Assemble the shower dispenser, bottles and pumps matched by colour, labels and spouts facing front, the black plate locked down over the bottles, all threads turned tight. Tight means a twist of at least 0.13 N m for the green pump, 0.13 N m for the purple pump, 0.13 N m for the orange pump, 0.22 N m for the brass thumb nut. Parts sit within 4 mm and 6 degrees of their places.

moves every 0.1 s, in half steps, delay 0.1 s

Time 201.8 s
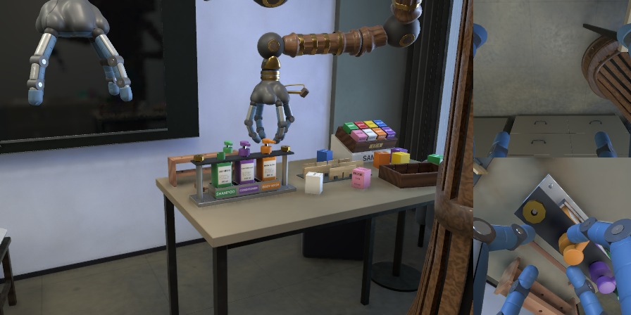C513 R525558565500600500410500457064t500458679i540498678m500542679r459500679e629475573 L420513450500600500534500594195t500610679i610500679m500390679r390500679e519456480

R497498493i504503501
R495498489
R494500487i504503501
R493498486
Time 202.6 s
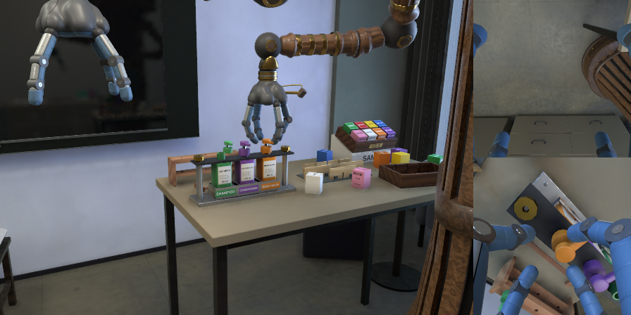C513 R523559562500600501410501456064t500458679i541497678m500542679r459500679e626477573 L420513450500600500534500594195t500610679i610500679m500390679r390500679e519456480

R488498488i505508502
R486498489i505508502
R484498490
R484498490i505515501
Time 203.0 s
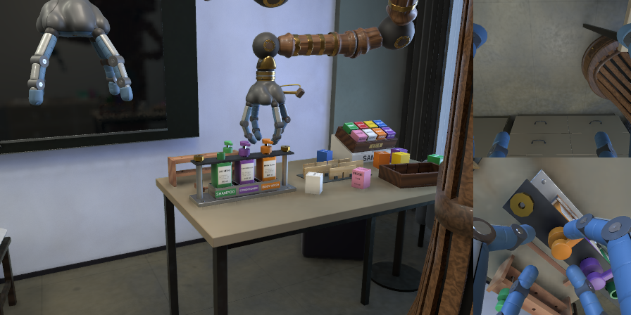C513 R522559562501600501410501456064t500458679i541491679m500542679r459500679e624477573 L421513450500600500534500594195t500610679i610500679m500390679r390500679e519456480

R482498491i505518501
R501498497500500500500i505521501
Ri503524501
Ri503523500
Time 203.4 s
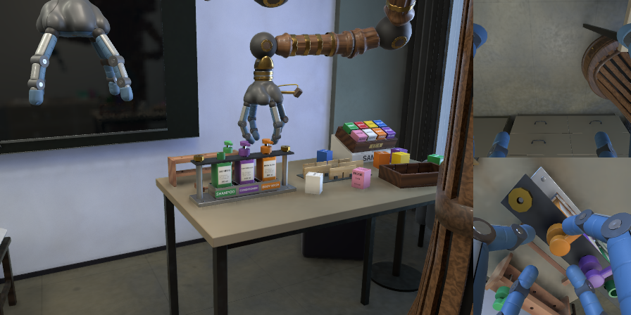C513 R521558562501600501411502454064t500458679i543490679m500542679r459500679e623477574 L421513450500600500534500594195t500610679i610500679m500390679r390500679e519456480

Ri502518500
R493498490i502519500
Ri502519500
Ri502520500
R499494494499506503500i502521500
R506490495498510505500i502522500
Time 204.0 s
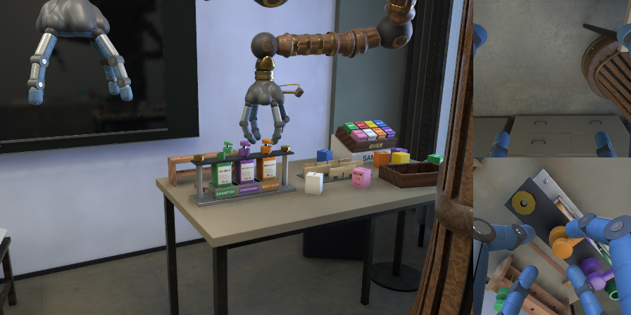C513 R522558562502600501411502454064t500458679i543493679m500542679r459500679e624476574 L420513450500600500534500594195t500610679i610500679m500390679r390500679e519456480

R515482495498510505500i501523499
R521470492i501523498
R524470489
R523484492
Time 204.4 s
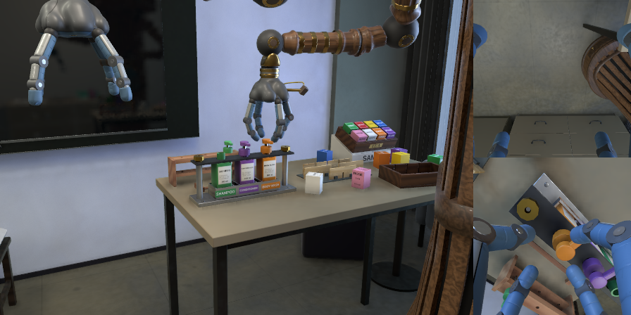C513 R525555562499600501410500457064t500458679i542505679m500542679r459500679e629475573 L420513450500600500534500594195t500610679i610500679m500390679r390500679e519456480

R519494498i499493501
Ri499486501
Ri499487501
Ri499490500
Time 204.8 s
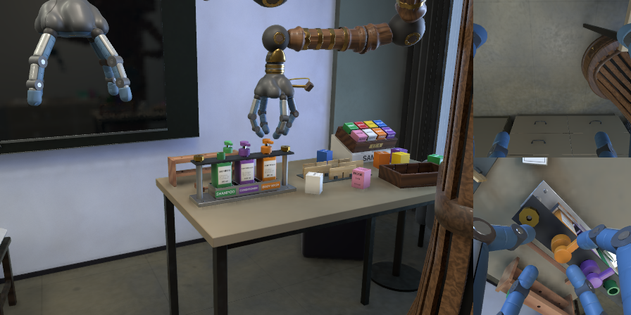C513 R528553561499600500409499458064t500458679i543510679m500542679r459500679e632475573 L420514450500600500534500594195t500610679i610500679m500390679r390500679e519456480

hold
R503498496
R503494496
R500482500500496500500
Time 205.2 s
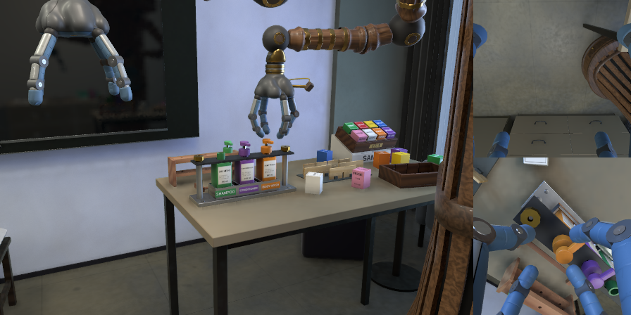C513 R528553561499600500409499458064t500458679i542501679m500542679r459500679e633475573 L420513450500600500534500594195t500610679i610500679m500390679r390500679e519456480

R494468507500488500500t500503500i497499500m500496499r503500500
R475458527500476500500t500508500i491499500m500490499r508500500
R454458548500468500500t500511500i488500500m500488500r511500500
R440472566500468500500t500501499i497500499m500498499r502500499
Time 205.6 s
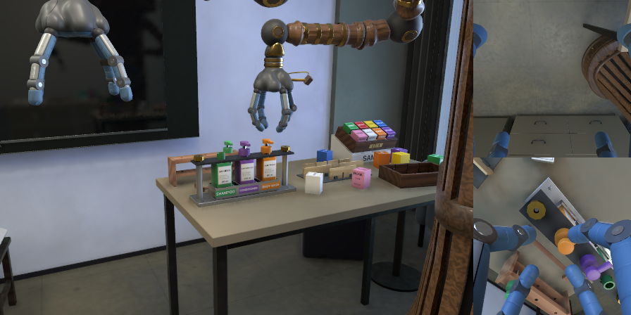C513 R526548564499600500414499450057t500461679i539500679m500538679r461500679e630471577 L420513450500600500534500594195t500610679i610500679m500390679r390500679e519456480

R435490573500470500500t500506497i490500496m500490496r510500496
R431498574501470502500t500504500i496500500m500497500r504500500
R432498576503470501500t500504500i494500499m500494499r506500499
R434496575503470501500t500507498i489500496m500489496r510500496
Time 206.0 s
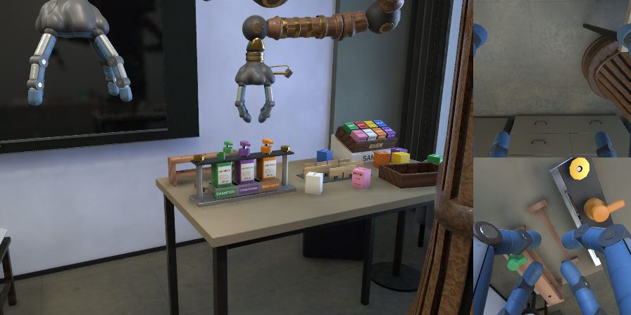C513 R512545580500600499428499430040t500469677i529500677m500528677r471500677e616463587 L420514450500600500534500594195t500610679i610500679m500390679r390500679e519456480

R436500574501470502500t500501501i501500501m500501501r500500501
R438512571501468502500t500502500i498500500m500498500r502500500
R445532561503466501500t500506498i492500497m500492497r508500497
R467562538504468503500t500499501i504500502m500504502r496500502
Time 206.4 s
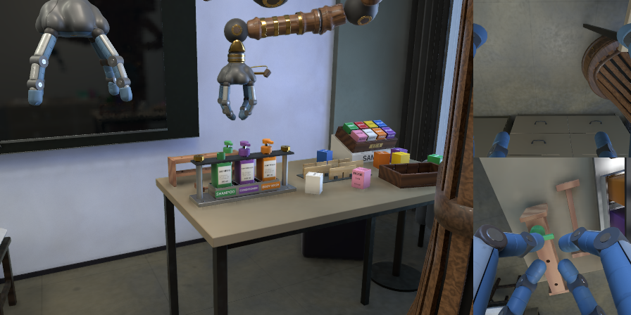C513 R497546597501600499447499415033t500472678i526500677m500525677r474500677e600456592 L420513450500600500534500594195t500610679i610500679m500390679r390500679e520456480

R489578514504472503500i506500503r494500503
R503566501503482501500e478516486
R505542496503492501500t500498501e485510492
R505520496
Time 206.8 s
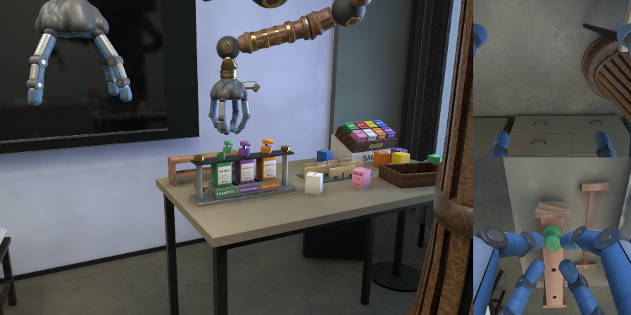C513 R492560603501600499465500406036t500472678i528500679m500528678r472500678e591457590 L420514450500600500534500594195t500610679i610500679m500390679r390500679e520456480

R505506496501500502500
hold
R501498497
R498500496
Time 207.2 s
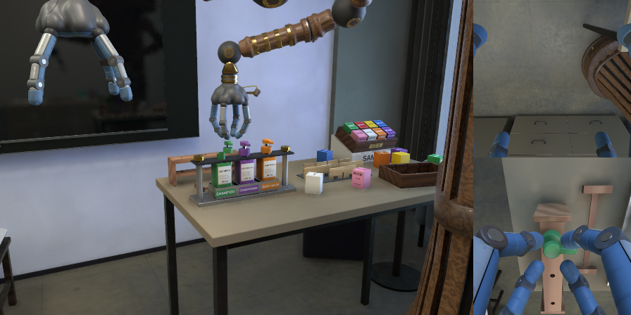C513 R493563603500600500466500406038t500471679i529500679m500529679r471500679e592459590 L420513450500600500534500594195t500610679i610500679m500390679r390500679e520456480

R493504494500502500500
R489510492
R491518491502502499500
R495522494
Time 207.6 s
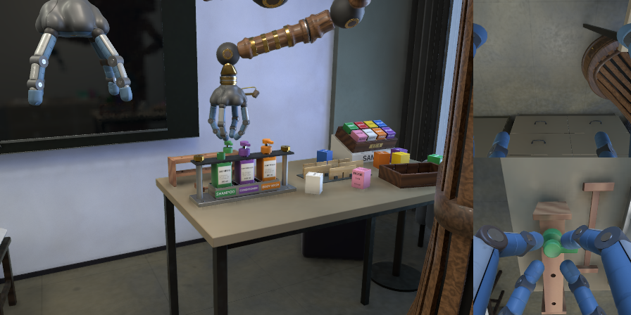C513 R491565602500600500465500406038t500471679i529500679m500529679r471500679e589460588 L420513450500600500534500594195t500610679i610500679m500390679r390500679e519456480

R499520498500502500500
R501516497
R503508496
hold
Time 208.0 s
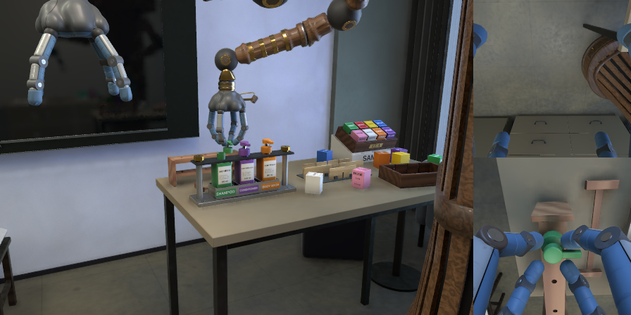C513 R491570602500600500464500407038t500471679i529500679m500529679r471500679e587462587 L420514450500600500534500594195t500610679i610500679m500390679r390500679e520456480

hold
Rt500501500i499500500
Rt500505500i495500500m500495500r505500500
hold
R501498497t500505500i495500500m500495500r505500500
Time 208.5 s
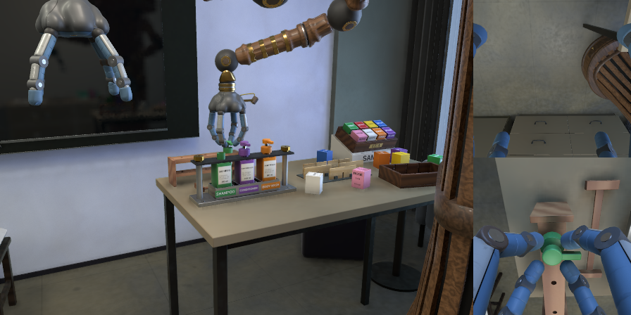C513 R491570602500600500464500407033t500474679i527500679m500527679r473500679e587461587 L420514450500600500534500594195t500610679i610500679m500390679r390500679e519456480

Rt500505500i494500500m500495500r505500500
Rt500505500i495500500m500495500r505500500
Rt500505500i494500500m500495500r505500500
Rt500500499i499500500m500499500r506500500
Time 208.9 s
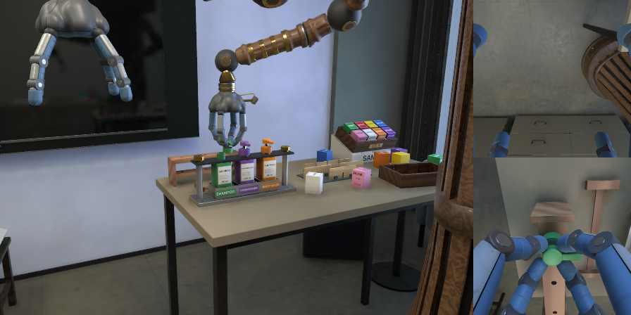C513 R491570602500600500464500407024t500479679i522500679m500522679r478500679e587462587 L420513450500600500534500594195t500610679i610500679m500390679r390500679e520456480

Rt500504497i493500496m500493496r507500496
Rt500510494i484500491m500484491r514500491
Rt500514493i479500488m500480489r518500489
R501488497t500511495i484500491m500485492r515500492
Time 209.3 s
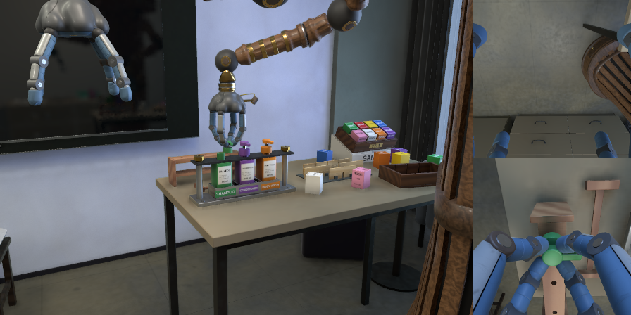C513 R491570602500600500464500407020t500481678i520500679m500520679r480500678e587462587 L420514450500600500534500594195t500610679i610500679m500390679r390500679e520456480

R501470497i484500491r514500492
R501448497m500485492
R503428496i483500491r515500492e508470521
R501408497t500511494i482500490m500483491r516500491e508460527
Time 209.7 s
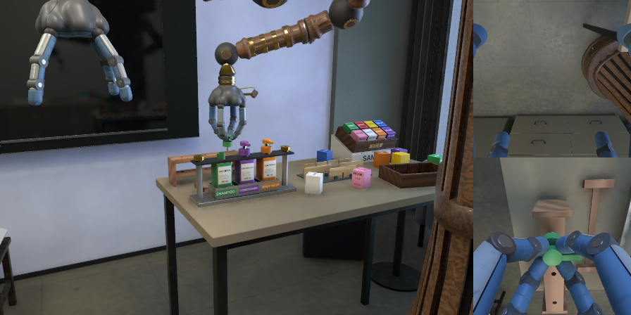C513 R491562602500600500464500407020t500481679i520500679m500520679r480500678e589460589 L420514450500600500534500594195t500610679i610500679m500390679r390500679e520456480

R501394497t500513493i480500488m500481489r518500489e508458527
R501390493t500514492i478500487m500479488r521500488e507458525
R501390488e503456525
R498404463e498464519
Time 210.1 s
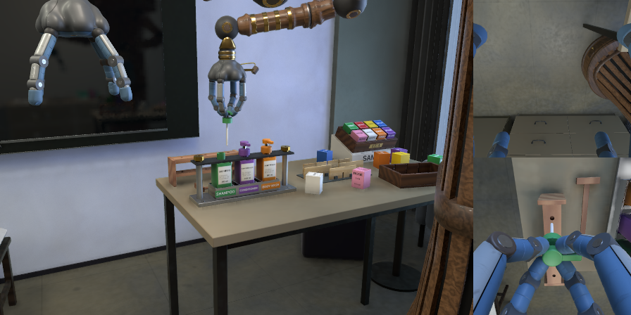C513 R491540601500600500464500407019t500481678i520500679m500520678r480500678e593451595 L420513450500600500534500594195t500610679i610500679m500390679r390500679e520456480

R496430431
R496458402
R495482390
R495496385
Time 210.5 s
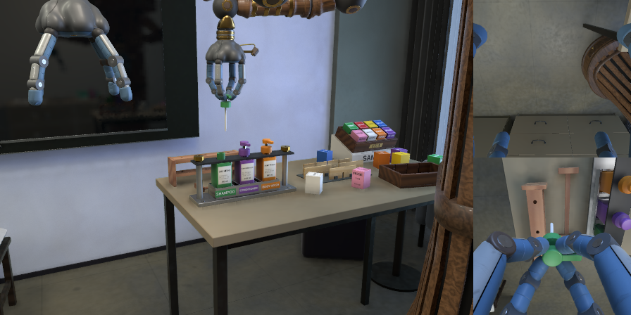C513 R490527585500600500464500407019t500481678i520500679m500520678r480500678e594447597 L420514450500600500534500594195t500610679i610500679m500390679r390500679e519456480

R495500385e468520484
R496500387500502500500e463520482
R496500387e462522480
R496504389
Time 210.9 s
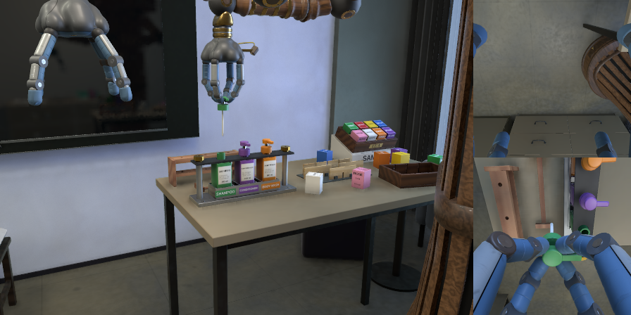C513 R488527558500600501463501407019t500481678i520500679m500520678r480500678e587453592 L420514450500600500534500594195t500610679i610500679m500390679r390500679e520456480

R495510396
R497522422
R498532459
R500526487
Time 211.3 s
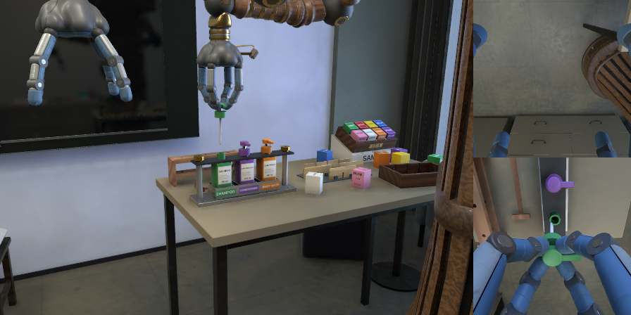C513 R487531542500600501463501407019t500481678i520500679m500520678r480500678e581457588 L420514450500600500534500594195t500610679i610500679m500390679r390500679e520456480

R503510496
hold
hold
R500500496
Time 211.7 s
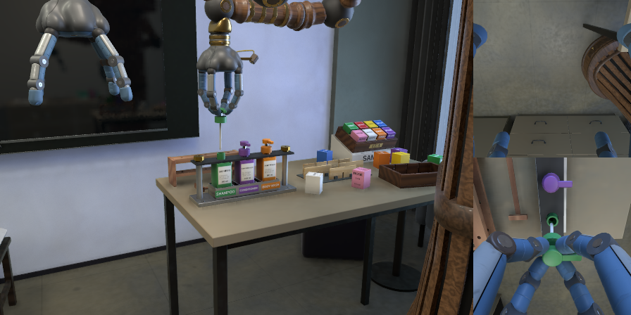C513 R487533542500600500463500407019t500481678i520500679m500520678r480500678e581459587 L420513450500600500534500594195t500610679i610500679m500390679r390500679e520456480

R503508496500496500500
R505518497500494500500
R504530498500496500500
R501540497
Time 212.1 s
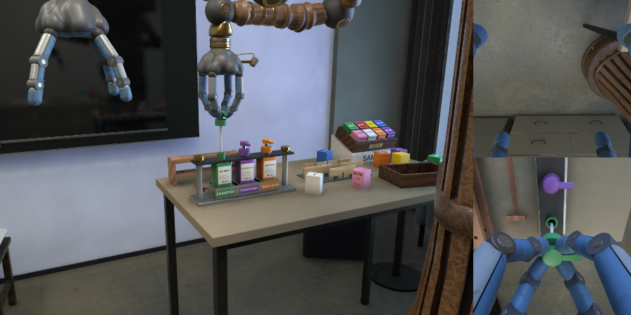C513 R488536542500600500466500406019t500481678i520500679m500520678r480500678e581460587 L420514450500600500534500594195t500610679i610500679m500390679r390500679e520456480

R500552496
R500560496
R498558496
R501550497
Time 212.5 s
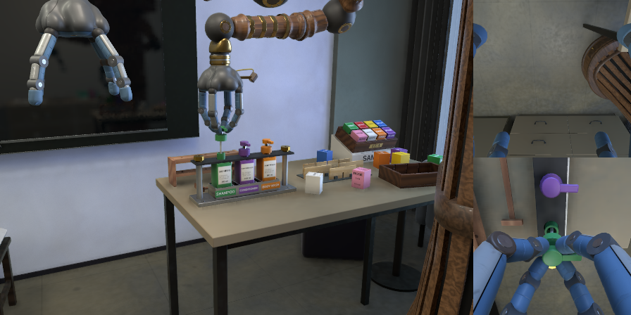C513 R487548542500600500466500406019t500481678i520500679m500520678r480500678e582464584 L420513450500600500534500594195t500610679i610500679m500390679r390500679e520456480

R501536497m501479487r520500488
R501522497
hold
hold
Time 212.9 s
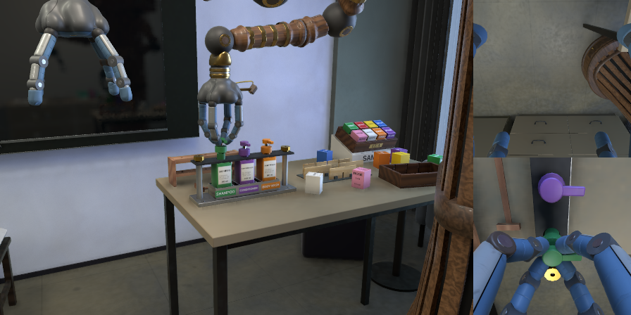C513 R487556542500600500466500406019t500481678i520500679m500520678r480500678e582467581 L420513450500600500534500594195t500610679i610500679m500390679r390500679e520456480

R501498497
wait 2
R501504497
R502508499
R502508499
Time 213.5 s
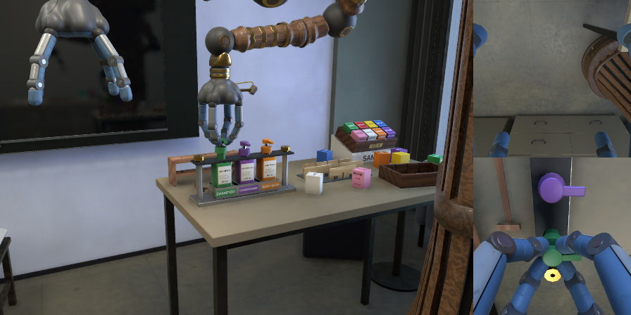C513 R487556542500600500466500406019t500481678i520500679m500520678r481500678e582467581 L420514450500600500534500594195t500610679i610500679m500390679r390500679e520456480

R501504497e492496502
hold
R501500497
Ri477499487m501479489r520500489
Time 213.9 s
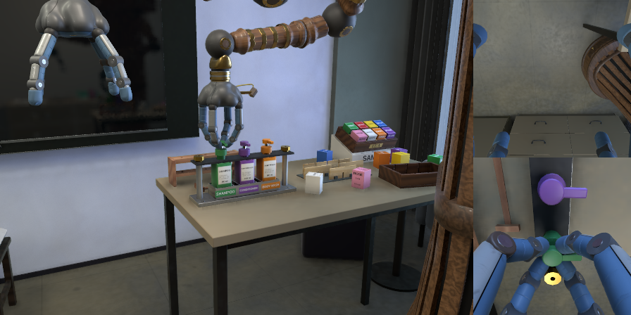C513 R487558542500600500466500406019t500481678i520500679m500520678r481500678e582467581 L420514450500600500534500594195t500610679i610500679m500390679r390500679e520456480

R501500497
R501500497
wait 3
R501502497
hold
hold
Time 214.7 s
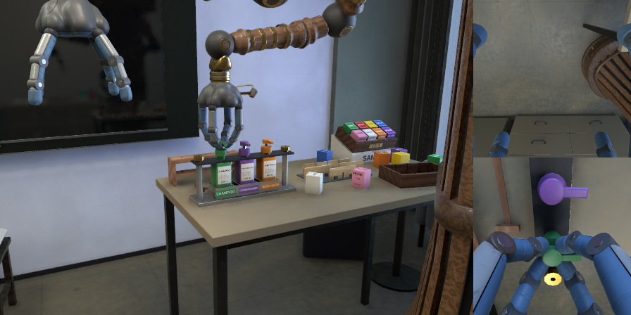C513 R487558542500600500466500406019t500481678i519500679m500520678r480500678e582467581 L420513450500600500534500594195t500610679i610500679m500390679r390500679e520456480

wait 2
R500502496500508500500
R500502496500518500500
R501500497500538500500
R503502496500558500500
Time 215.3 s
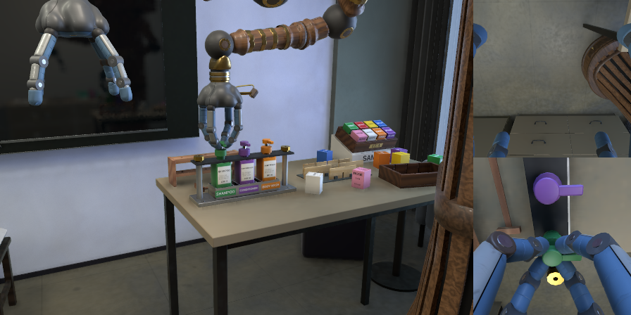C513 R487558542500600500456500410019t500481678i519500679m500520679r480500678e582468580 L420514450500600500534500594195t500610679i610500679m500390679r390500679e520456480

R503502496500562500500
R502502495500558500500t500511494i483500490m500484491r515499491
R501502497502558499500t500504498i494500497m500494497r505500497
R501502497502558499500t500499500i501500500m500501500r499500500
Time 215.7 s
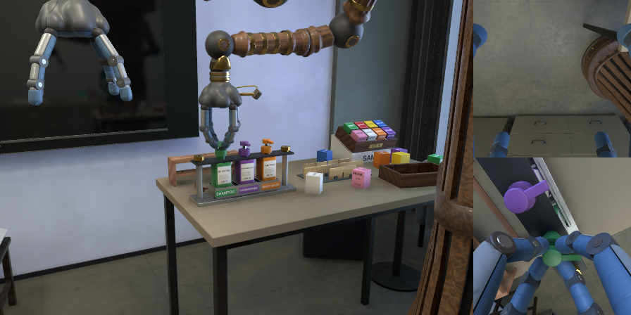C513 R487558542500600500418500442020t500481678i520500679m500520679r480500678e586477572 L420513450500600500534500594195t500610679i610500679m500390679r390500679e520456480

R500500496500538500500t500499500i501500500m500501500r499500500
R498498496t500498500i502500500m500502500r498500500e494502496
R484490503t500498500i502500500m500502500r498500500e478488506
R468482511t500494500i506500500m500505500r495500500e463484506
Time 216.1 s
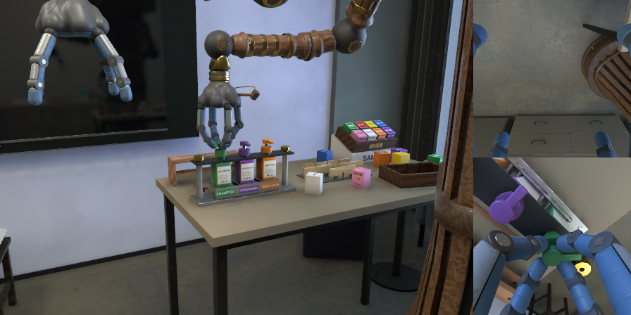C513 R487558542501600499410500457025t500478679i522500679m500522679r478500679e587480570 L420513450500600500534500594195t500610679i610500679m500390679r390500679e520456480

R451484519t500489499i511501499m500511500r489500500e450482506
R442490527t500484498i514503496m500515500r485500500e444480504
R457496545t500482497i514503495m500515500r485500500e462480509
R485498558t500491500i513502497e491482513
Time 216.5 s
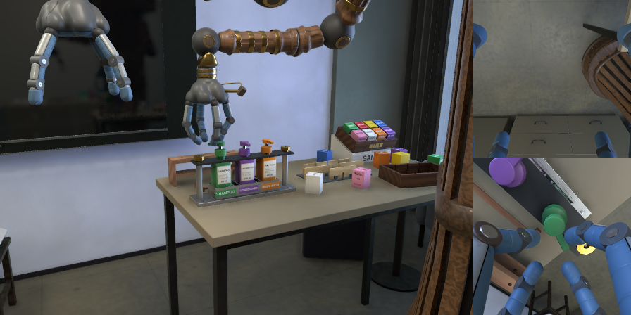C513 R476556547501600499410500456052t500462678i538500678m500534679r466500678e578476571 L420513450500600500534500594195t500610679i610500679m500390679r390500679e520456480

R519498555t500499501i508501498e523492516
R545498545i503500500e544500514
R561500518i500499501e555508509
R564500490i498499501
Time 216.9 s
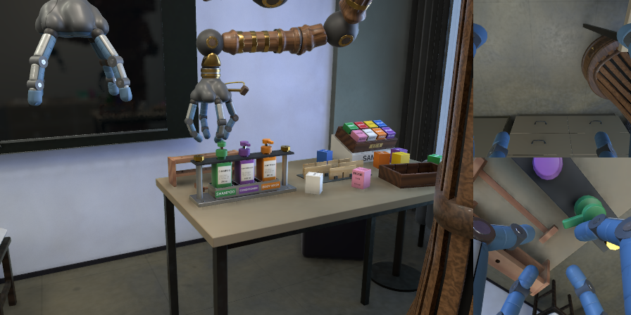C513 R481556559500600499410500457064t500458679i549502676m500541679r459500678e582475574 L420513450500600500534500594195t500610679i610500679m500390679r390500679e520456480

R549500459i497498501
R527500439i497498502
R495500434i497499502
R468500442i497500502
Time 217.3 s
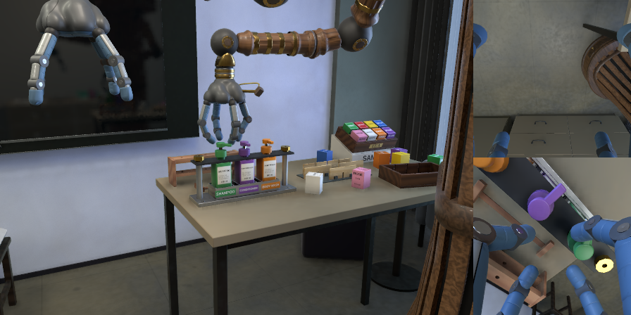C513 R490556550500600499410499457064t500458679i545500678m500541679r459500678e592478573 L421513450500600500534500594195t500610679i610500679m500390679r390500679e519456480

R448500465
R439500493i499501501
R448500525i499501500
R464498546e466476512
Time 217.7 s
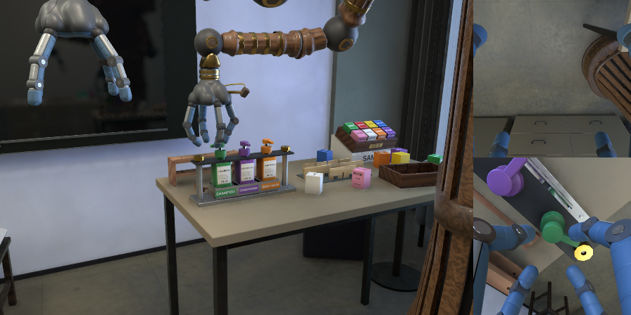C513 R478557545501600499410501456064t500458679i543499680m500542679r459500678e580478570 L420514450500600500534500594195t500610679i610500679m500390679r390500679e520456480

R491498557e494480520
R519498560e521490521
R547500540e546502514
R560498516i498500499e556508507
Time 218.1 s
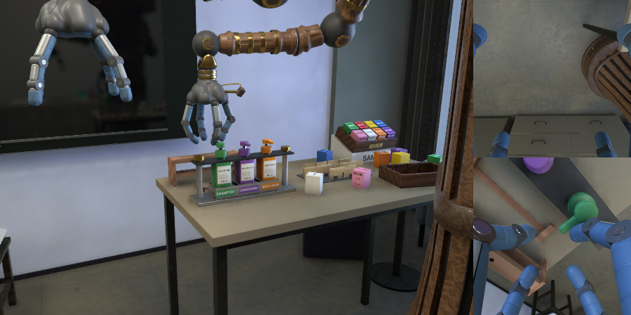C513 R478557557500600499410500457064t500458679i542501679m500542679r459500678e579475573 L420514450500600500534500594195t500610679i610500679m500390679r390500679e520456480

R560504483e551514496
R551506458e537518489
R529506453502500499500i501499500
R507504459
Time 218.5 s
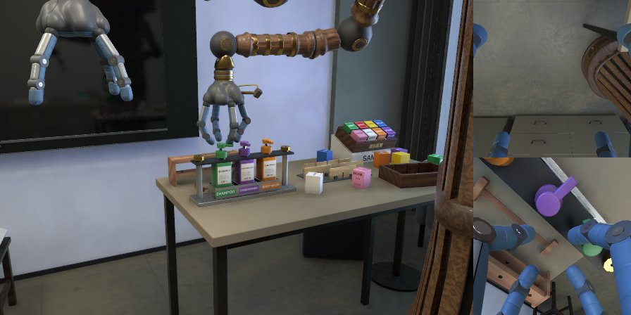C513 R490558552499600500410499457064t500458679i540501678m500542679r459500678e593479572 L421513450500600500534500594195t500610679i610500679m500390679r390500679e519456480

R496502469i502499501
R496500478i503499501
R499498487
Ri504501501
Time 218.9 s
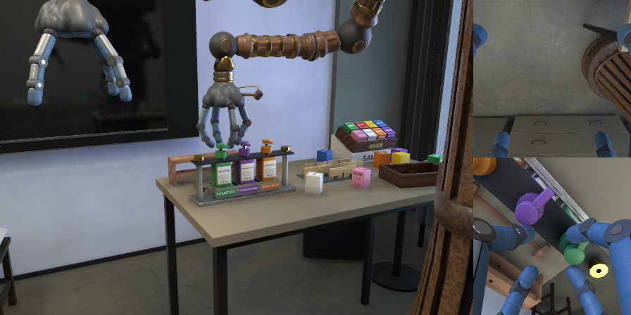C513 R489559548500600500410500457064t500458679i539498678m500542679r459500678e591480571 L420514450500600500534500594195t500610679i610500679m500390679r390500679e519456480

Ri504502501
Ri505503501
hold
R497498493
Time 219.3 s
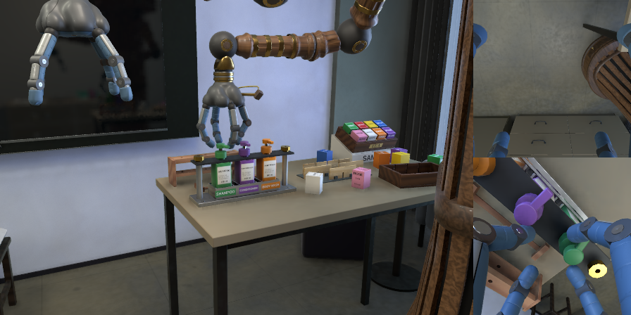C513 R490559548500600500410500457064t500458679i541498678m500542679r459500678e591480571 L420513450500600500534500594195t500610679i610500679m500390679r390500679e520456480

R495498489i504503501
R494498487
R493498486i504504501
R491498486
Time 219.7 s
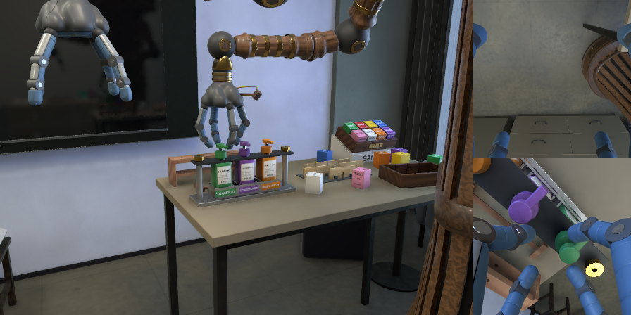C513 R488559547500600500410500456064t500458679i542498678m500542679r459500678e590480570 L420514450500600500534500594195t500610679i610500679m500390679r390500679e520456480

R491498486
R490498487i504505502
R490498487i504508502
R488498488i504509502
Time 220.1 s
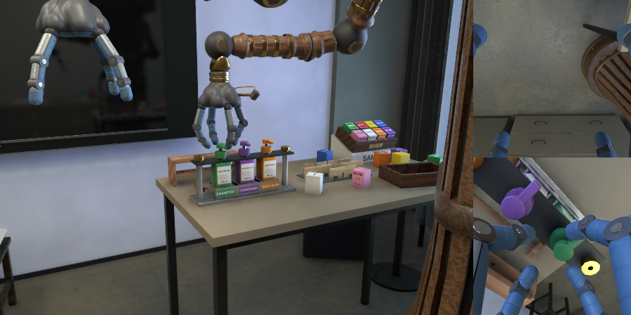C513 R487559545500600500410500456064t500458679i541494679m500542679r459500678e588480570 L420513450500600500534500594195t500610679i610500679m500390679r390500679e520456480

R486498489i505510501
R486498489
R483498488i505514501
R501498497500500500500i504517501
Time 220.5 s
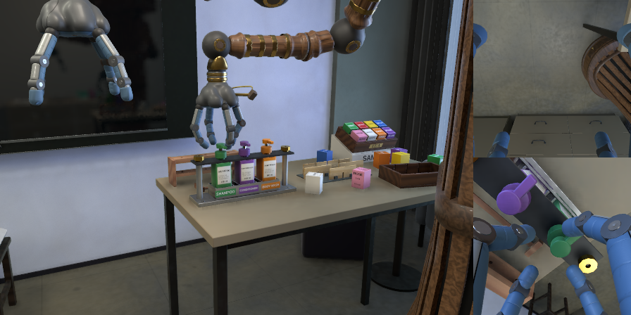C513 R485559545501600500410501455064t500458679i542488678m500542679r459500678e585480569 L421513450500600500534500594195t500610679i610500679m500390679r390500679e519456480

Ri504521501
Ri503520501
Ri503519501
Ri503520501
Ri503521500
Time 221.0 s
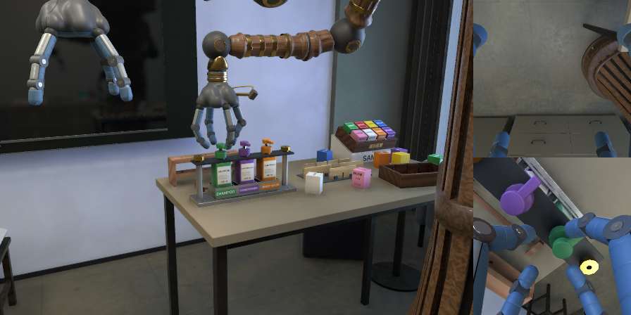C513 R486559545501600500411501454064t500458679i543492679m500542679r459500678e586480570 L420513450500600500534500594195t500610679i610500679m500390679r390500679e519456480

Ri503522500
R499494494499506503500i502522500
R507488497500510504500i502523499
R515480495500510504500i502524499
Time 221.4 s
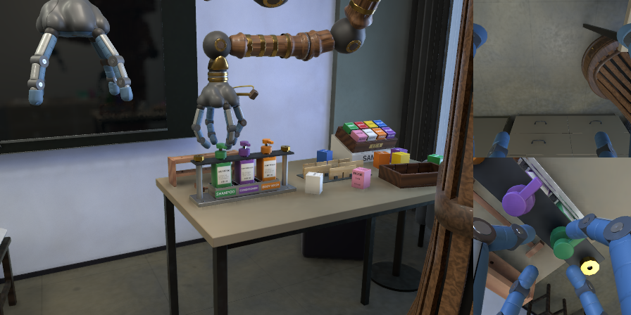C513 R486558546501600500411501454064t500458679i543495679m500542679r459500678e586480570 L420513450500600500534500594195t500610679i610500679m500390679r390500679e519456480

R523470492i501523498
R524470491i501520498
R523484492i501516498
R518496496i499489501
